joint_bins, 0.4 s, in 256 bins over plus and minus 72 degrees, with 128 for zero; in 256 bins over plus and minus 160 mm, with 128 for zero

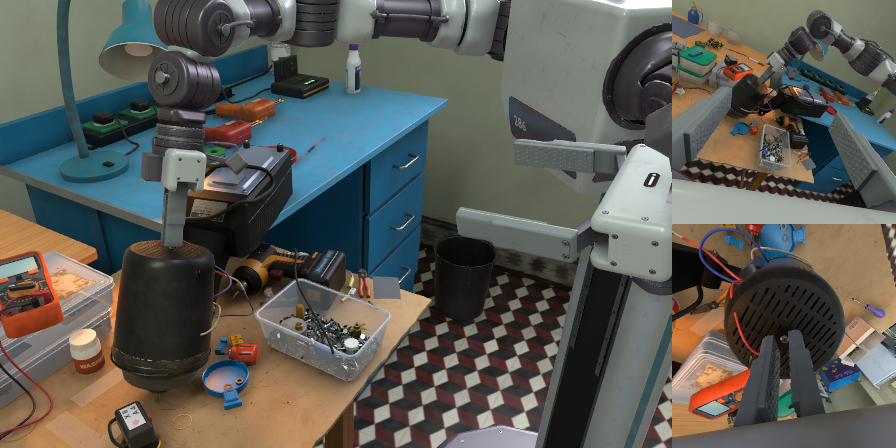R joints 96 9 -90 56 -73 7 125, 671 -6 219, 21 29 -93, -27 93 23, 12. L joints -25 56 73 134 -58 37 -80, 362 314 426, 62 -77 -13, -75 -63 20, 104. Torso joints 770. Camera 601 714 639, -20 -85 -49, -97 23 -1

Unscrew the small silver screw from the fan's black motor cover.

126 128 131 128 127 124 140 28 128 128 128 128 128 128 128 255 128
